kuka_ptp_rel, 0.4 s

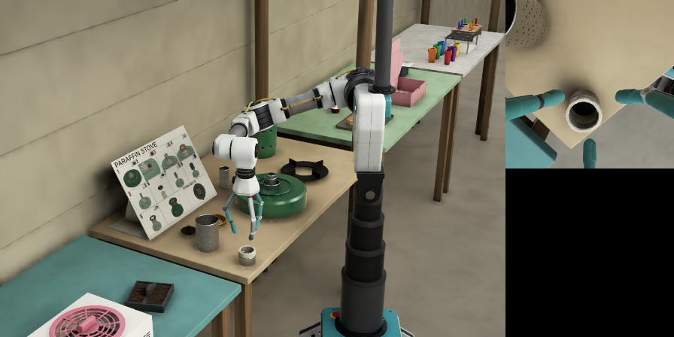R joints 74 -3 -83 81 -108 96 89, 410 204 102, 0 -1 -100, -99 13 0, 65, tips 0 -39 200, 34 20 199, -34 20 199. Torso joints 389. Base. Camera 223 2325 1288, 7 -91 -41, -100 -7 -1

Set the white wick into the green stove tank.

PTP_REL {A1 -0.90, A2 -2.08, A3 -1.38, A4 -3.16, A5 -0.97, A6 -2.06, A7 -4.57}
